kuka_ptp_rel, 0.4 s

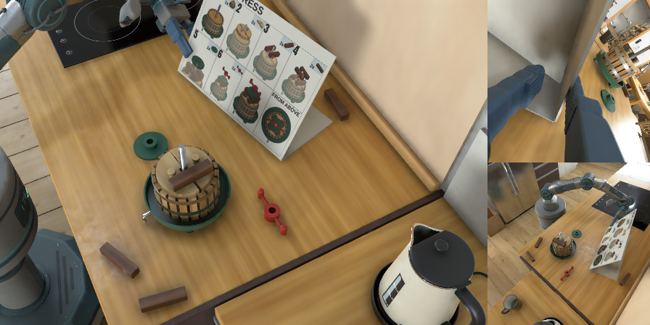R joints -37 63 54 -64 98 -89, 685 215 67, 27 -91 -32, -77 -40 50, 33. Torso joints 113. Base. Camera 549 -942 1166, 14 56 -81, 97 -24 1

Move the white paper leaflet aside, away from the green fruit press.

PTP_REL {A1 0.07, A2 0.17, A3 -0.27, A4 -0.05, A5 0.09, A6 -0.25}
GRIP(0.0)
